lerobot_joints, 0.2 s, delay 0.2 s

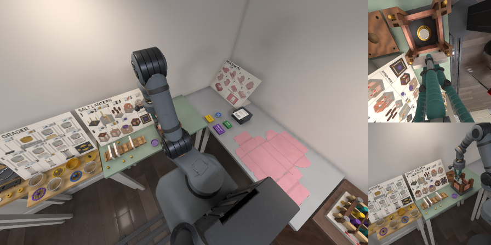R joints -15 18 24 122 -10 39 48, 523 25 169, 1 0 -100, -87 -49 -1, 20. Torso joints 875. Base. Camera 3 131 839, 50 -31 -81, -52 -85 0
{"j1.pos": -14.9, "j2.pos": 17.7, "j3.pos": 24.5, "j4.pos": 121.7, "j5.pos": -10.0, "j6.pos": 38.8, "j7.pos": 47.9, "grip.pos": 15, "t1.pos": 874.7, "forward.pos": 0.0, "left.pos": 0.0, "turn_left.pos": 0.0}

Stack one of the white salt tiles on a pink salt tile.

{"j1.pos": -15.5, "j2.pos": 18.6, "j3.pos": 30.0, "j4.pos": 123.1, "j5.pos": -7.9, "j6.pos": 30.8, "j7.pos": 49.7, "grip.pos": 8, "t1.pos": 874.7, "forward.pos": 0.0, "left.pos": 0.0, "turn_left.pos": 0.0}
